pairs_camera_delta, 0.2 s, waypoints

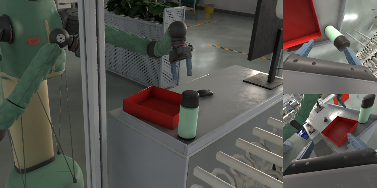R -188 -180 1445, 83 32 45, 25 52 -82, 110. L 185 -86 1399, 9 99 -7, 50 -11 -86, 100. Camera 726, 3 -92 -40

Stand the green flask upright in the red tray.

R: position x=+25 y=+13 z=+21 rotation rx=-0.8 ry=-0.8 rz=-2.0 | L: position x=+8 y=+11 z=-31 rotation rx=+7.3 ry=+5.8 rz=-1.5
